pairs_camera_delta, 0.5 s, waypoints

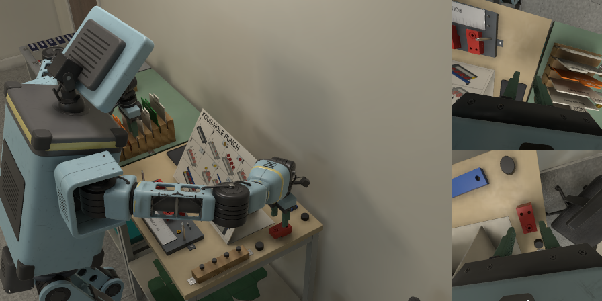R 179 224 1701, 4 80 60, 51 50 -70, 49. L -351 -73 1953, 5 80 60, -52 -49 70, 30. Base. Camera 1280, -4 -80 -60

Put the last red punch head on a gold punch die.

R: position x=+7 y=+40 z=+30 rotation rx=-0.8 ry=-1.3 rz=-0.7 | L: position x=+0 y=+0 z=+0 | base forward=+0 left=+0 turn_left=+0.0
